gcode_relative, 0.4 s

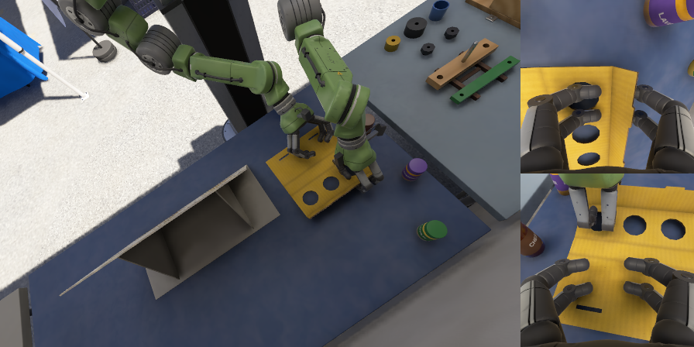R 488 29 18, 72 15 -68, 21 -98 0, 42, tips 18 -29 131, 18 29 131, -18 30 131, -18 -28 131. L 623 61 13, 34 1 -94, 94 3 34, 21, tips 19 22 133, 18 -15 128, -18 -15 128, -18 23 132. Base. Camera 755 -153 655, -43 0 -90, 49 84 -23

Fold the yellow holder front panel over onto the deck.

T1 G91 G1 X-0.3 Y-0.1 Z0.2 A0.0 B0.0 C0.0 S42.0
T2 G91 G1 X-2.4 Y-0.1 Z3.7 A0.4 B-5.8 C0.1 S19.3
T2 M100 (middle) 0.0 -0.7 1.0
T2 M100 (ring) 0.0 1.6 0.6
